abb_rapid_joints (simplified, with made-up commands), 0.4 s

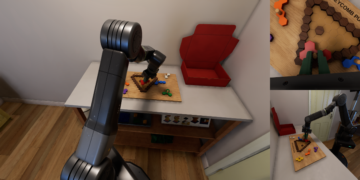R joints 64 50 64 23 58 -74, 347 -565 84, 37 -1 -93, -3 -100 -1, 11. Torso joints 432. Camera -109 -57 656, 53 -47 -71, -66 -75 0
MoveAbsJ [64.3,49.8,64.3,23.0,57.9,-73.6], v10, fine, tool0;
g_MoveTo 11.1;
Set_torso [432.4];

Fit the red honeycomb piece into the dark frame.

MoveAbsJ [65.4,52.1,60.6,24.0,65.4,-90.4], v40, fine, tool0;
g_MoveTo 0.4;
